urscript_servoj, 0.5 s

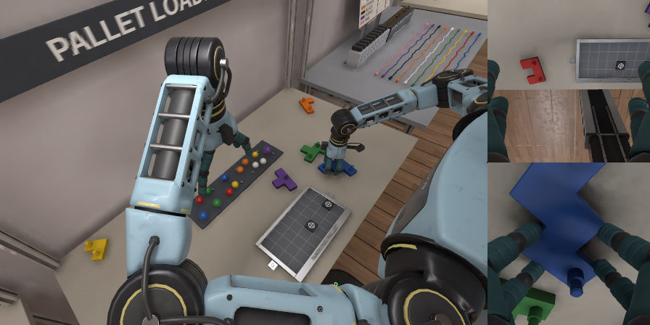R joints 43 63 -73 113 -120 74 109, 383 -261 880, 0 0 -100, -53 85 0, 45, tips 20 -30 130, 19 31 131, -19 31 131, -19 -31 131. L joints 100 46 -70 100 -77 115 -31, 442 195 1263, 0 0 -100, 0 -100 0, 112, tips 19 66 131, 19 -66 131, -19 -66 131, -19 66 131. Torso joints 812. Base. Camera 157 377 1651, 49 -42 -76, -72 -69 -8
servoj([0.7476, 1.0993, -1.2802, 1.9652, -2.0887, 1.2939, 1.8959]) # right
rq_move(153) # right
set_thumb([0.020, -0.030, 0.130]) # right
set_index([0.019, 0.031, 0.131]) # right
set_middle([-0.019, 0.031, 0.131]) # right
set_ring([-0.019, -0.031, 0.131]) # right
servoj([1.7540, 0.7990, -1.2210, 1.7523, -1.3402, 2.0140, -0.5432]) # left
rq_move(0) # left
set_thumb([0.019, 0.066, 0.131]) # left
set_index([0.019, -0.066, 0.131]) # left
set_middle([-0.019, -0.066, 0.131]) # left
set_ring([-0.019, 0.066, 0.131]) # left
set_torso([0.812])
set_base([0.000, 0.000, 0.0000])

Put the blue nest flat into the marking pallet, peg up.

servoj([0.8508, 1.0809, -1.2287, 2.1253, -2.0032, 1.4822, 1.8272]) # right
rq_move(187) # right
set_thumb([0.019, -0.004, 0.121]) # right
set_index([0.019, -0.010, 0.113]) # right
set_middle([-0.019, -0.009, 0.113]) # right
set_ring([-0.019, 0.009, 0.113]) # right
servoj([1.7536, 0.7998, -1.2210, 1.7517, -1.3406, 2.0138, -0.5445]) # left
